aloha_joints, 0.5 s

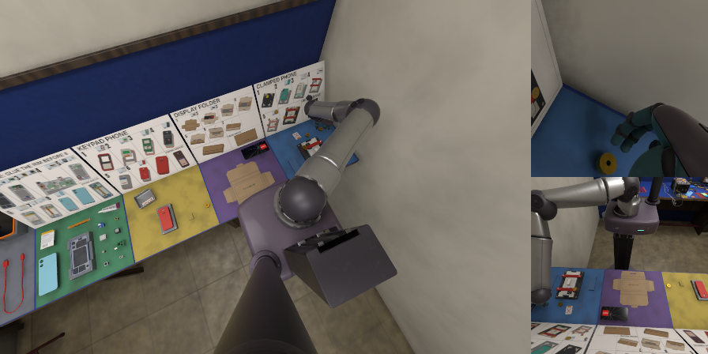R joints 61 92 43 64 67 -60 -57, 486 -448 35, 0 -3 -100, -16 -99 3, 38, tips 15 20 124, 24 73 125, 6 73 126, -10 40 66, -21 39 59. Torso joints 876. Base. Camera -6 129 933, 33 -14 -93, -39 -92 0
[1.058, 1.608, 0.746, 1.117, 1.170, -1.055, -1.001, 0.39, 0.015, 0.020, 0.124, 0.024, 0.073, 0.125, 0.006, 0.073, 0.126, -0.010, 0.040, 0.066, -0.021, 0.039, 0.059, 0.876, 0.000, 0.000, 0.000]

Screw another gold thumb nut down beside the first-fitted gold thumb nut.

[1.043, 1.652, 0.730, 1.073, 1.156, -1.034, -0.990, 0.16, 0.015, 0.030, 0.125, 0.024, 0.062, 0.126, 0.006, 0.060, 0.126, -0.010, 0.040, 0.066, -0.022, 0.039, 0.060, 0.876, 0.000, 0.000, 0.000]
